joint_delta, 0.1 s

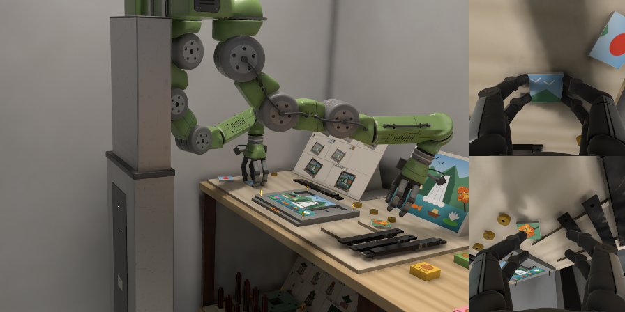R joints 15 38 33 20 133 143 -121, 569 -291 96, -29 23 -93, -63 -78 0, 61, tips 19 -39 147, 18 38 147, -18 39 146, -18 -39 146. L joints 18 -18 47 77 130 135 22, 431 308 28, 0 0 -100, 0 100 0, 50, tips 19 31 147, 18 -35 146, -18 -34 146, -18 32 146. Torso joints 711. Base. Camera -560 -1414 581, 45 86 -22, 89 -46 3

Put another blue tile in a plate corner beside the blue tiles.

R500498503500499501499500i500500500m500500500r500500500 L490477554501456555449485t500490498i500514497m500515496r500487497 B500500500
